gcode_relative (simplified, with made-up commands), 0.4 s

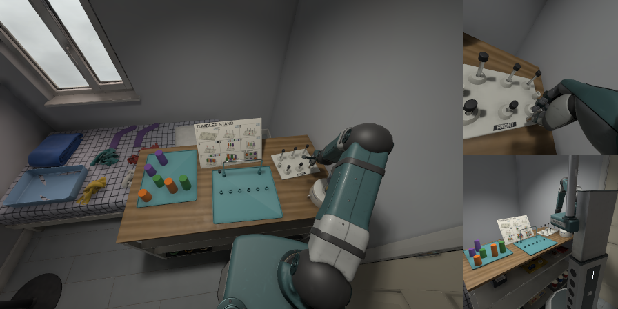R 658 -166 136, 0 0 -100, 96 -29 0, 0, tips 15 40 124, 24 56 126, 6 52 124. Base. Camera 13 188 959, 60 12 -79, 20 -98 0

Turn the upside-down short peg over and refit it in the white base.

G91 G1 X50.4 Y-34.0 Z-33.5 A0.1 B0.0 C-1.8 S0.0
M100 (thumb) 1.0 0.3 0.0
